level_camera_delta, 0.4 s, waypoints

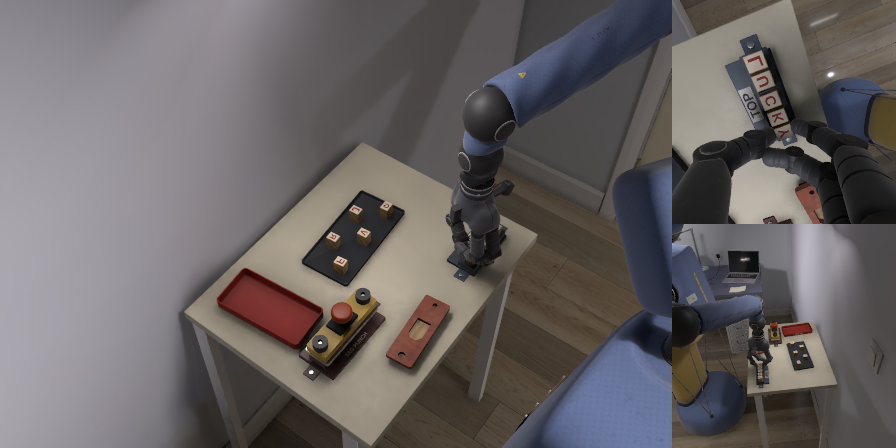R 223 1247 936, 2 100 -5, 46 -6 -88, 0, tips 0 -21 177, 15 17 179, -15 -14 155. Camera 1294, -2 77 63, 100 3 0

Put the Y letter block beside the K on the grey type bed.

R500500500500500500504t500497499i500503500m500499499
